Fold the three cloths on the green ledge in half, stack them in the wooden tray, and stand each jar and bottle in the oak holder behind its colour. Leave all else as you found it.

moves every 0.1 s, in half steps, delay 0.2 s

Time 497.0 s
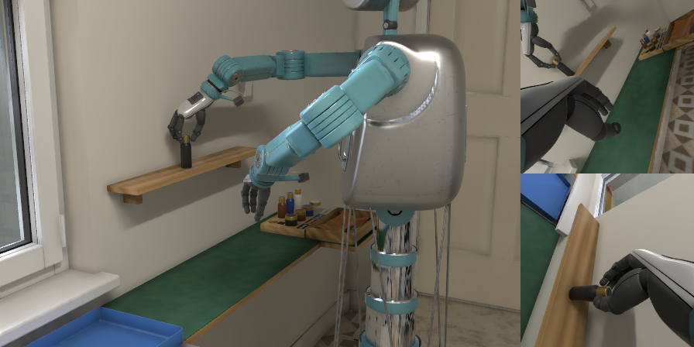C512 R446569695480593532414500449021t515527624i521562625m504564625e523521748 L494608637490597524536526410026t515473624i521433625m504432625e531536544

Rt500499500i500498500m500501500
Rt500504499i500498499m500500499
Rt501509498i500496498m500499499
Rt501512497i500494498m500497499
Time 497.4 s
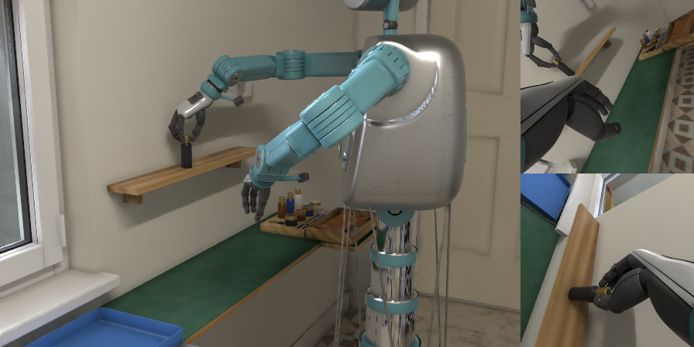C512 R446569695480593532414500449019t515527624i521559626m504563625e523521748 L494608637490597524536526410026t515473624i521433625m504432625e531536544

Rt501507498i500496498
Rt500507498i499495498
hold
Rt500508498m500496499
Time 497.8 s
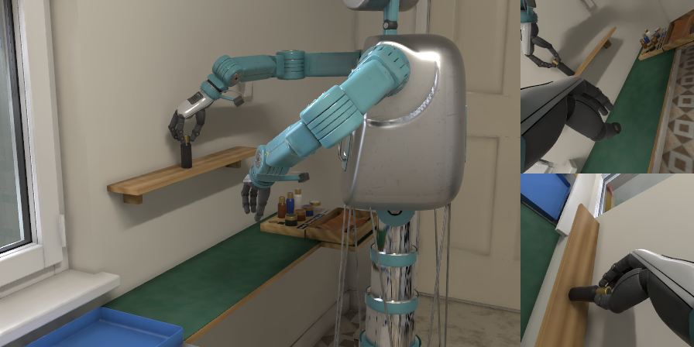C512 R446569695480593532414500449016t516530624i521559625m504563625e523521748 L494608637490597524536526410026t515473624i521433625m504432625e531536544

Ri500495499
hold
hold
hold
